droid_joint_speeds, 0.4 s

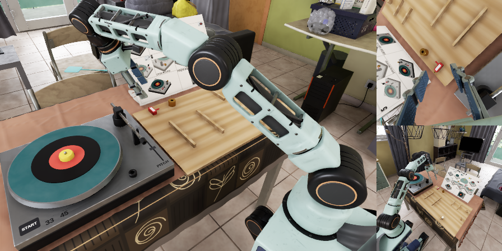R joints -18 51 -6 38 -22 100 -34, 647 52 168, -3 -47 -88, -72 62 -31, 56. Torso joints 148. Base. Camera 39 476 583, 52 -58 -63, -73 -69 2

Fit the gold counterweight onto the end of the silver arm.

[-0.04, 0.05, -0.05, 0.32, -0.41, -0.22, -0.82, 0.59, 0.000, 0.000, 0.000, 0.000]
